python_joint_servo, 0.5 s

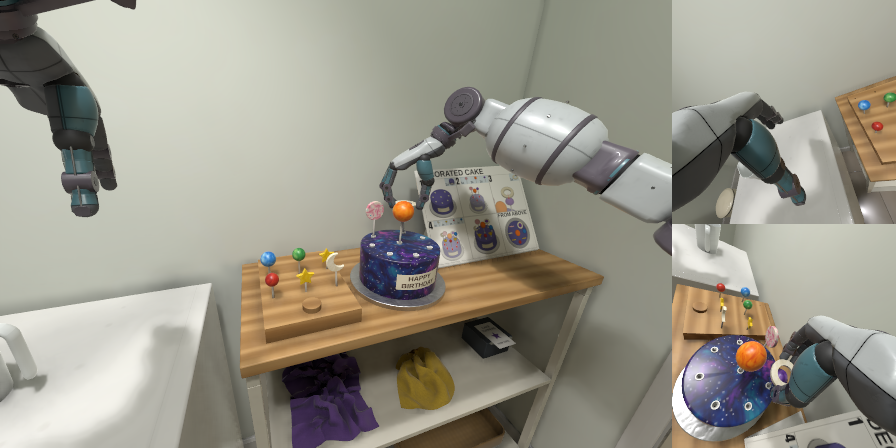R joints -30 101 87 83 111 -79 -29, 707 -593 206, 0 0 -100, 81 58 0, 49, tips 22 22 153, 30 91 154, 6 92 155. L joints 150 33 -78 106 81 -98 72, 694 14 322, 0 0 -100, -100 0 0, 119, tips 21 14 152, 30 -130 154, 6 -130 154. Torso joints 288. Camera 252 -53 397, 77 -53 -35, -57 -82 0
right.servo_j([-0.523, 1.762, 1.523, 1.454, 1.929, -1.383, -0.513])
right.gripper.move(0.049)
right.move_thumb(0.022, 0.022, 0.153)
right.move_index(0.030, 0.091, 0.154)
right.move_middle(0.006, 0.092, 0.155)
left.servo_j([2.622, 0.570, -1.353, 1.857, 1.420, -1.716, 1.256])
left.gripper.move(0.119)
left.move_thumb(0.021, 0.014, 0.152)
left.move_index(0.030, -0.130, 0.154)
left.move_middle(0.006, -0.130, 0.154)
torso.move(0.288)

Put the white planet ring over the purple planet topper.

right.servo_j([-0.549, 1.750, 1.521, 1.473, 1.924, -1.356, -0.517])
right.gripper.move(0.034)
right.move_thumb(0.022, 0.034, 0.152)
right.move_index(0.030, 0.084, 0.153)
right.move_middle(0.006, 0.088, 0.154)
left.servo_j([2.621, 0.570, -1.353, 1.857, 1.420, -1.715, 1.256])
